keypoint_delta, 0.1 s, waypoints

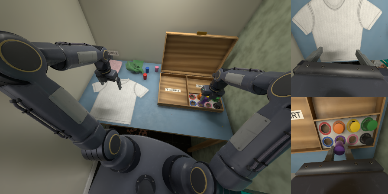R 390 613 374, 0 100 0, 99 0 -14, 31. L -215 532 431, 0 100 0, 96 0 -29, 110. Base. Head 17 57. Camera 706, 0 84 54, 100 0 0

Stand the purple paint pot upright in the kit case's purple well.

R503518500506500499498500501 L500500500
